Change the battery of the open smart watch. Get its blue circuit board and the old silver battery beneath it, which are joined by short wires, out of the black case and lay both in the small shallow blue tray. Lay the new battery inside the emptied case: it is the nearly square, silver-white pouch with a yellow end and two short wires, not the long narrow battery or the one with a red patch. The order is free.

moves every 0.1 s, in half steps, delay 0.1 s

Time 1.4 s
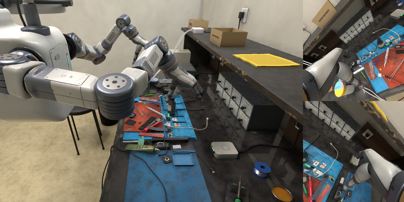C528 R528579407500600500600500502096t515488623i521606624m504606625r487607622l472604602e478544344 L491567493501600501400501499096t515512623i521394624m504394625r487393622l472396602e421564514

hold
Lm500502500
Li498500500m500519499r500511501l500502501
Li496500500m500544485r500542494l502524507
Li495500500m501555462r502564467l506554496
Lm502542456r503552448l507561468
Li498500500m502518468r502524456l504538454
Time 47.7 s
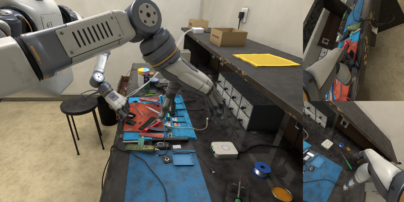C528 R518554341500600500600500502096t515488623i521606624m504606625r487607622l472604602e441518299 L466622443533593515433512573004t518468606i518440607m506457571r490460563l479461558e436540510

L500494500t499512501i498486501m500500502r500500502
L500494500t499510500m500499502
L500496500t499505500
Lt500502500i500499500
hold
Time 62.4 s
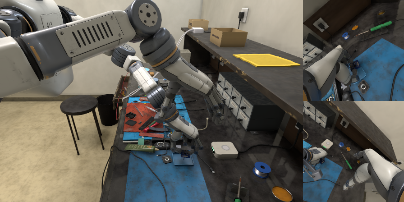C528 R518554341500600500600500502096t515488623i521606624m504606625r487607622l472604602e441518299 L528614372498599485401500515014t518473606i518433608m506455564r490458557l478459553e470545439

L498512502500496500500
L500510502500496500500
L500510502500496500500
L500510504500496500500
L500500500500500500500
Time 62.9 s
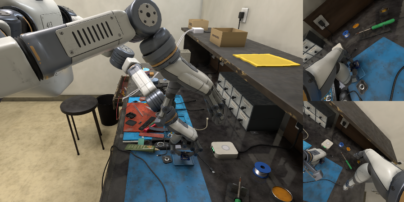C528 R518554341500600500600500502096t515488623i521606624m504606625r487607622l472604602e441518299 L527616373499599485401500511014t518473606i518433608m506455564r490458557l478459553e469546438

Lt499499500i500504499
hold
L500500500t500497500i500503499
Li500503500
hold
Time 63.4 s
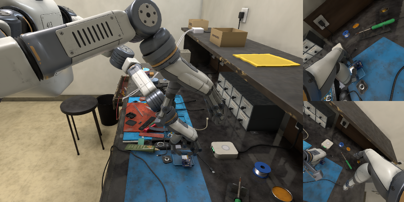C528 R518554341500600500600500502096t515488623i521606624m504606625r487607622l472604602e441518299 L527616373499599485401500511008t517470605i518438606m506455564r490458557l478459553e469546438

Lt500498500i500502500
Lt499498502i500502501
Lt499498502
Lt499498502
Lt500498502i501502500
Lt500498502i501502500
Lt500498502
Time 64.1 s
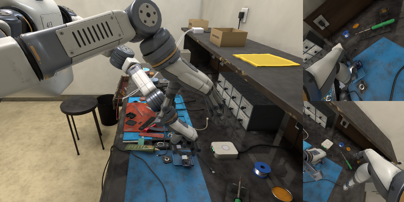C528 R518554341500600500600500502096t515488623i521606624m504606625r487607622l472604602e441518299 L528616373499599485401500511002t517465609i519442608m506455564r490458557l478459553e469546438

Lt500498502i501502500
Lt500498502
Lt500498502
Li501502501
Lt500498502
hold
Li500502500
Lt499498501
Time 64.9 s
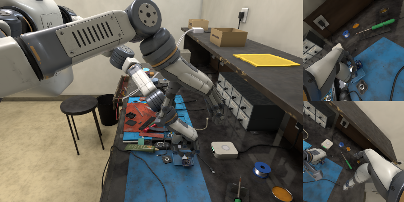C528 R518554341500600500600500502096t515488623i521606624m504606625r487607622l472604602e441518299 L528616373499599485401500511000t517462613i521445609m506455564r490458557l478459553e469546438

L506502498t499498501
L510502496t500498501i500502500
L512502496t500498501
L510502498t500498501
Lt500498501i500502500
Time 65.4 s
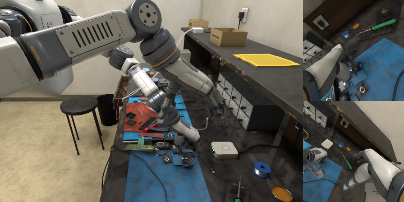C528 R518554341500600500600500502096t515488623i521606624m504606625r487607622l472604602e441518299 L530617372498599485401500511000t516460615i521447609m506455564r490458557l478459553e468546435

Lt500498501
Lt500498501i500502500
Lt500499501i500502500
L502502498t500499501i500502500
L504506498t500499501i500502500
L504508496t500499501
L504510498t500499501i500502500
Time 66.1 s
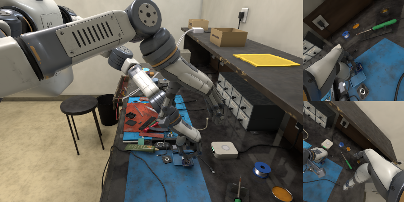C528 R518554341500600500600500502096t515488623i521606624m504606625r487607622l472604602e441518299 L530617372499599485401500511000t516459618i521448611m506455564r490458557l478459553e468546433

L504510498t500499501
L504510498t500499501i500502500
L504510498t500498501i500502500
L502510498
L500498500i500502500
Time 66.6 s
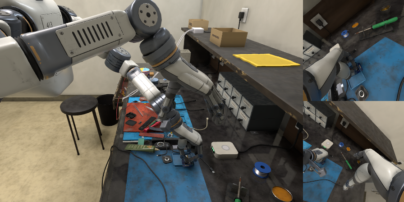C528 R518554341500600500600500502096t515488623i521606624m504606625r487607622l472604602e441518299 L531620371498599485401500511000t516459619i521448612m506455564r490458557l478459553e466546429

Li500502500
Lt500499500
Li500502500
hold
Li500502500
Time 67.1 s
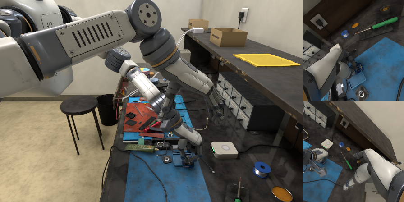C528 R518554341500600500600500502096t515488623i521606624m504606625r487607622l472604602e441518299 L531620371498599485401500511000t515459620i521449614m506455564r490458557l478459553e466546429

hold
Li500502500
hold
hold
Li500502500
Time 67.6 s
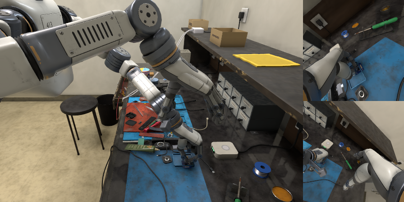C528 R518554341500600500600500502096t515488623i521606624m504606625r487607622l472604602e441518299 L531620371498599485401500511000t515460621i521449614m506455564r490458557l478459553e466546429

hold
Lt499498500
Li500502500
Lt498498500
Lt497498499
Li500502500
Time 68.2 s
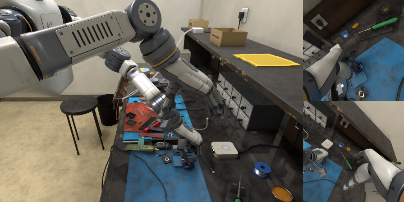C528 R518554341500600500600500502096t515488623i521606624m504606625r487607622l472604602e441518299 L531619371498599485401500511000t515459621i521450616m506455564r490458557l478459553e466546429

hold
Lt498498500
Lt498498500
Lt497499500
hold
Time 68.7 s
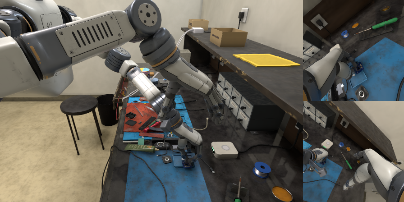C528 R518554341500600500600500502096t515488623i521606624m504606625r487607622l472604602e441518299 L531619371498599485401500511000t512459621i521450616m506455564r490458557l478459553e466546429

Lt498499499
hold
Lt498499500i499502500
Lt498499500
L500502500i500502500
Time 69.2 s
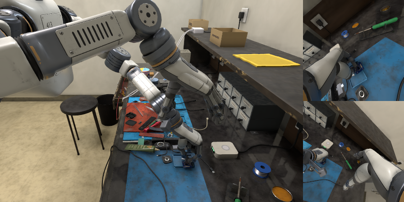C528 R518554341500600500600500502096t515488623i521606624m504606625r487607622l472604602e441518299 L531619371498599485401500511000t510458620i521451616m506455564r490458557l478459553e466546429

hold
Lt499499500i500502500
hold
hold
Lt499499500
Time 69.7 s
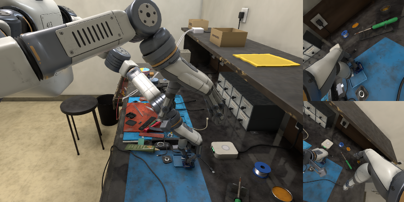C528 R518554341500600500600500502096t515488623i521606624m504606625r487607622l472604602e441518299 L531620371498599485401500511000t508457621i520453617m506455564r490458557l478459553e466546429

Li500501500
hold
hold
hold
Li500500501
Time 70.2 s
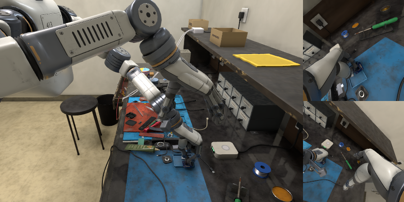C528 R518554341500600500600500502096t515488623i521606624m504606625r487607622l472604602e441518299 L531620371498599485401500511000t507457621i520454617m506455564r490458557l478459553e466546429

Lt499499500
hold
Li500499501
hold
Li500499501
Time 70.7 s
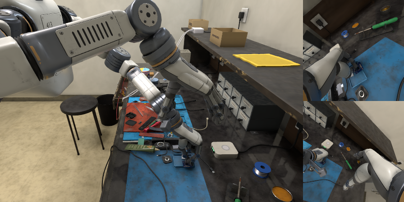C528 R518554341500600500600500502096t515488623i521606624m504606625r487607622l472604602e441518299 L531620371498599485401500511000t506456621i520453619m506455564r490458557l478459553e466546429

Li500499501
Li500499501
Li500499501
Li500499501
Li500499501
Li500499501
Li500498501
Rt505503501i500503499
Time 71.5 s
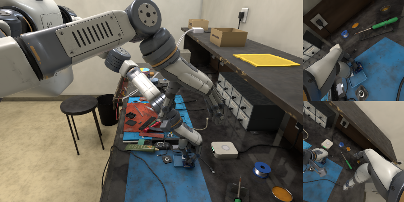C528 R518554341500600500600500502096t515488623i521606624m504606625r487607622l472604602e441518299 L531620371498599485401500511000t506455620i520451621m506455564r490458557l478459553e466546429

Rt534524502i501513494m500508499r500503499 Li501496502
Rt557554489i503522488m500522494r499512496l498504497 Li501497501
Rt553580469i505532477m500535486r497525488l494507495
Rt516588453i504526479m500532484r496528484l491513489
Rt485567461i503515486m501522486r497520486l490516486 Li499500500
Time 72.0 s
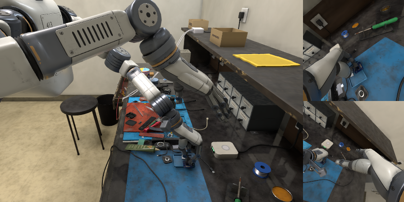C528 R518554341500600500600500501058t579566597i525637604m504640613r485630611l467609599e441518299 L531620371498599485401500511000t506455621i521448621m506455564r490458557l478459553e466546429

Rm501513489r498510491l494511489 Li499502500
Rt491511492i499497503m500505495r499504496
Rt496495505i493477519m499480513r500493506l499501499
Rt494480512i490444529m499428519r502455519l501480511 Li500499501
Rt483466512i493421522m501399486r505413500l509440508 Li501497501
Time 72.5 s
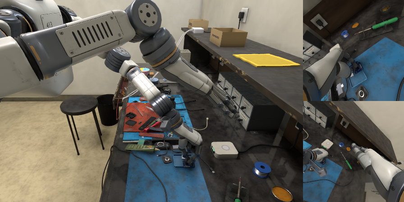C528 R518554341500600500600500502012t557595583i520619618m504624621r484627613l462615594e441518299 L531620371498599485401500511000t506455621i520451621m506455564r490458557l478459553e466546429

Rt472457502i497431507m503419456r506414462l515424481
Rt471461496m502463454r505448446l513444459 Li501496502
Rt480477494i500488498r502485462l509479461 Li500497501
Rt489488496i500497499m500499493
Rt495497496i501496499r500500496l501501494 Li500497501
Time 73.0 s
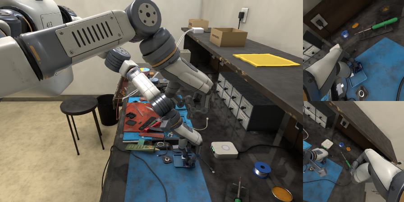C528 R518554341500600500600500502000t525547584i516552626m506544576r490540568l477538563e441518299 L531619371499599485401500511000t506455621i521449622m506455564r490458557l478459553e466546429

Rt498498497 Li500499501
Rt499499498m500500499 L500498500t503512503i499486502m500501510r500502509l501502507
L500482500t507519499i496475490
Rt499500499 L498460504t509524491i495475485
L490444516500502500500t507520485i497486486
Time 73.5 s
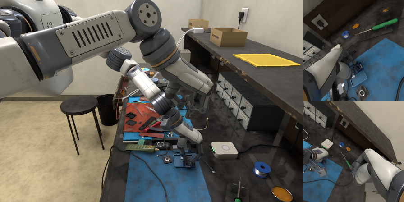C528 R518554341500600500600500502000t522544581i517548625m506544574r490541566l478539560e441518299 L531615372499599485401500511014t513471620i518428614m506457574r490460566l479461559e468545433

L479442531500504500500i499501494
L473446549502506500500t501499492i500508499
L462456571504510498500t501492497i500505500e515482608
L454466589504514498500t500494499i500504500e505482620
L451470597504514498500e493482620
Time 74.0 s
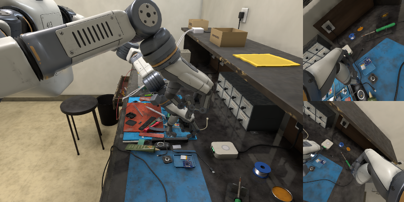C528 R518554341500600500600500502000t521544580i517548625m506544574r490541566l478539560e440518299 L523602387500599487402503518018t517476607i517430608m506456574r490460566l479461560e473541461

R504508504500498500500 L451472597504514498500e481480614
R510524510500494500500 L451470595504514498500e473474607
R517546518502490500500 L451472595504514498500t500502499i500502499e465468603
R525566527502484500500 L451476597504514498500t501499499i501504498m500500498r500500498l500500498
R529578531502482500500 L453486599504514498500t500502500i500500499m501500500r501500500l500501500
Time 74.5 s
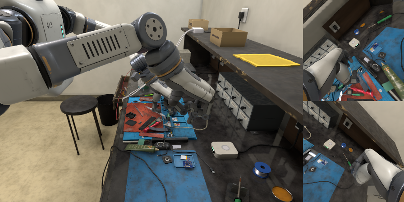C528 R522564345499600501600501509000t521544580i517548625m506544574r490541566l478539560e443521300 L510594413502599490405505530017t516477606i517433607m506457574r490460566l479461559e464534490

R531580533502482500500 L455500601504514498500t500499500i500501500m500500499r500500499l500500499
R531580533502482500500 L457514601502514496500t500498500i499498501m500500501r500500501l500500501
R531580531502482498500 L459520601502512496500
R531582531504482498500 L459522603502512496500m500500501
R531580533504482500500 L461520601502514496500i500499500
